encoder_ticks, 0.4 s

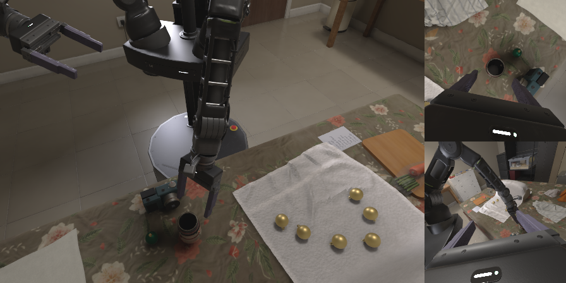R joints 47 32 54 101 21 67 79, 476 -45 485, -14 90 -42, 99 13 -4, 110. L joints 2 46 -17 103 17 11 132, 582 266 140, 33 -10 -94, -28 -96 0, 92. Torso joints 499. Camera 897 462 798, -62 -26 -74, -36 93 -3
2585,2416,2660,3193,2291,2812,2948,110,2071,2577,1852,3216,2244,2169,3554,92,499

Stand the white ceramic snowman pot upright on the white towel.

2585,2416,2660,3193,2291,2813,2948,110,2086,2602,1865,3198,2249,2157,3547,92,499
